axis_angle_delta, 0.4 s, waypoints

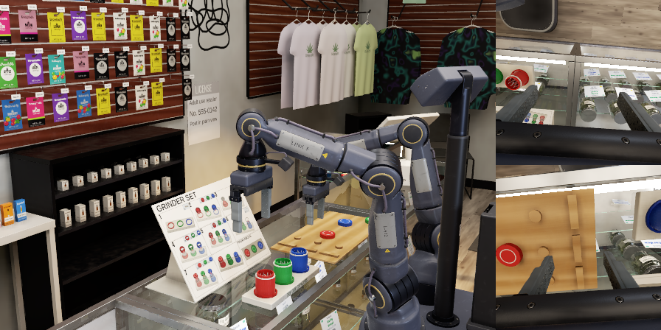R 440 -123 133, 0 0 -100, -1 100 0, 68. L 308 472 323, 0 0 -100, 0 100 0, 110. Base. Camera -368 1510 748, 54 -81 -23, -83 -55 0

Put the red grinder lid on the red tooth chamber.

right position: 2.6 -14.1 -7.2; rotation: -0.87 -0.45 -0.18 0.2
left position: 0.0 0.0 0.0
base: 0.0 0.0 0.0
